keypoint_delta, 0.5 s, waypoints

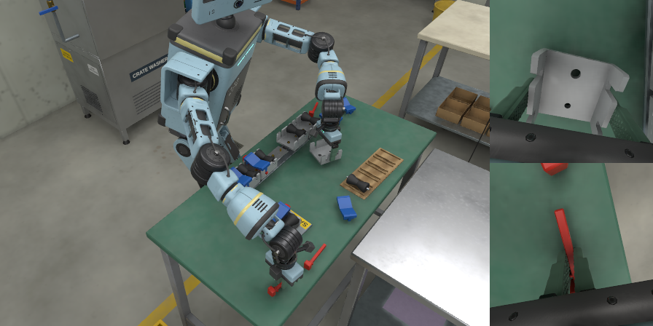R 86 1132 643, 0 100 0, 65 0 -76, 9. L 298 1116 1223, 0 100 0, -40 0 92, 91. Base. Camera 1150, -2 69 72, 100 3 0

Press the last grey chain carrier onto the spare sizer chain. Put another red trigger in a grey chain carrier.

R499466499508500496497500509 L458407497497499486505499514 B500500500
